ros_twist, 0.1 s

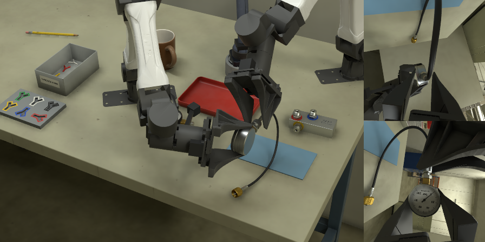R 448 -99 140, 23 96 -13, -25 19 95, 62. L 400 -58 136, 82 -34 -46, 54 75 39, 40. Camera 1406 -337 969, -78 9 -62, 13 99 -3

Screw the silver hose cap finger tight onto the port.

right_twist: {linear: {x: 0.000, y: 0.000, z: 0.000}, angular: {x: 0.00, y: 0.00, z: 0.00}}
right_gripper: {position: 0.057}
left_twist: {linear: {x: -0.001, y: -0.009, z: 0.010}, angular: {x: -1.75, y: 1.29, z: -0.09}}
left_gripper: {position: 0.040}
